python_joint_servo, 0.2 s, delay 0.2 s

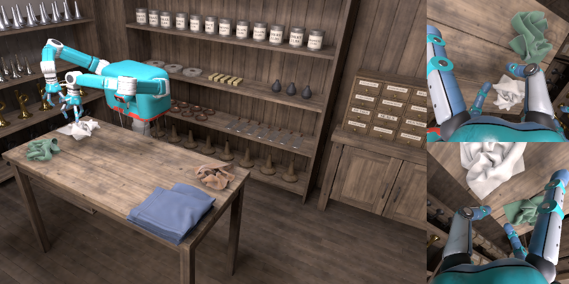R joints 119 56 -99 97 119 -81 44, 464 -177 1020, 0 -1 -100, 97 24 -1, 35, tips 0 -24 123, 94 0 111, 0 24 123, -96 0 108. L joints 108 38 -79 88 -81 82 54, 509 45 1017, 23 -8 -97, 92 -30 24, 41, tips 0 27 123, 96 0 108, 0 -27 124, -97 0 108. Torso joints 369. Base. Camera 1315 1551 1774, -71 -50 -50, -59 81 3
right.servo_j([2.068, 0.981, -1.720, 1.694, 2.083, -1.417, 0.771])
right.gripper.move(0.035)
right.move_thumb(0.000, -0.024, 0.123)
right.move_index(0.094, 0.000, 0.111)
right.move_middle(0.000, 0.024, 0.123)
right.move_ring(-0.096, 0.000, 0.108)
left.servo_j([1.886, 0.670, -1.381, 1.530, -1.422, 1.424, 0.948])
left.gripper.move(0.041)
left.move_thumb(0.000, 0.027, 0.123)
left.move_index(0.096, 0.000, 0.108)
left.move_middle(0.000, -0.027, 0.124)
left.move_ring(-0.097, 0.000, 0.108)
torso.move(0.369)
base.move(0.000, 0.000, 0.000)

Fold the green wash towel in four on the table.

right.servo_j([2.030, 1.032, -1.769, 1.709, 2.049, -1.370, 0.776])
right.move_index(0.097, 0.000, 0.108)
right.move_middle(0.000, 0.025, 0.124)
left.servo_j([1.841, 0.496, -1.424, 1.363, -1.595, 1.257, 0.879])
left.gripper.move(0.040)
left.move_index(0.097, 0.000, 0.108)
left.move_ring(-0.096, 0.000, 0.109)
torso.move(0.370)
